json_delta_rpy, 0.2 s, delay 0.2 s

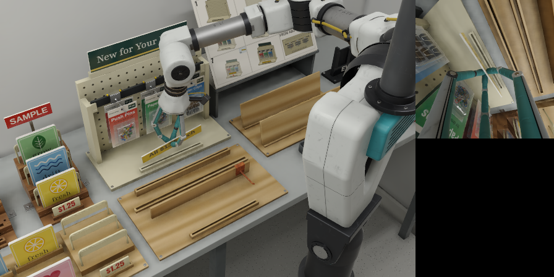R 576 -111 69, 16 -3 -99, -25 97 -7, 0, tips 0 -4 199, 8 6 199, -4 3 199. Base. Camera -210 652 1048, 48 -57 -66, -76 -65 0

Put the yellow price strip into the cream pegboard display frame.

{"arm": {"position": {"x": -2.4, "y": 0.6, "z": -5.2}, "rotation": {"roll": 0.1, "pitch": 0.1, "yaw": 0.5}, "grip": 0.01}}
